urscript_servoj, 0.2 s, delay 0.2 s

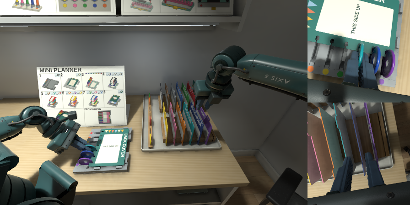R joints 102 5 -96 71 -89 73 38, 556 65 187, 30 16 -94, 50 -87 1, 23. L joints 104 121 -119 117 -70 63 -72, 269 420 46, 31 -51 -81, -86 -51 -1, 4. Torso joints 345. Base. Head 28 35. Camera 107 41 490, 72 38 -57, 47 -88 0
servoj([1.7830, 0.0837, -1.6790, 1.2457, -1.5557, 1.2801, 0.6572]) # right
rq_move(203) # right
servoj([1.8231, 2.1163, -2.0709, 2.0486, -1.2135, 1.1082, -1.2522]) # left
rq_move(246) # left
set_torso([0.345])
set_base([0.000, 0.000, 0.0000])
set_head([0.4881, 0.6121])

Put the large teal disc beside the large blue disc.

servoj([1.7820, 0.0836, -1.6799, 1.2463, -1.5567, 1.2790, 0.6579]) # right
servoj([1.8228, 2.1137, -2.0859, 2.0429, -1.2122, 1.0955, -1.2627]) # left
rq_move(255) # left
set_base([0.000, 0.000, 0.0004])
set_head([0.4857, 0.6133])
